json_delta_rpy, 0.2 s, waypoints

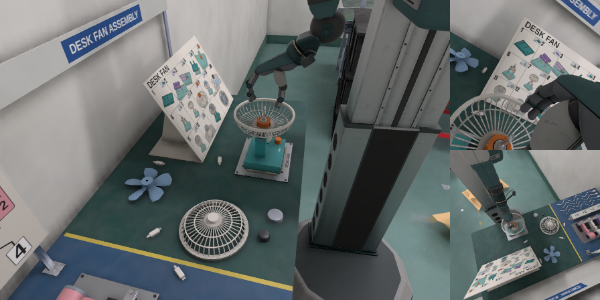R 22 -377 214, 11 -9 -99, -32 -95 5, 61, tips 15 9 124, 21 85 125, 4 85 125. Base. Camera 728 -350 608, -76 -16 -63, -17 98 -4

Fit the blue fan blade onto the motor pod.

{"arm": {"position": {"x": 0.9, "y": -0.4, "z": 4.9}, "rotation": {"roll": 0.4, "pitch": -0.2, "yaw": 0.0}, "grip": 0.64, "thumb": {"thumb_x": 0.3, "thumb_y": 0.2, "thumb_z": 0.0}, "index": {"index_x": 0.0, "index_y": 0.2, "index_z": 0.0}, "middle": {"middle_x": 0.1, "middle_y": 0.4, "middle_z": 0.0}}}
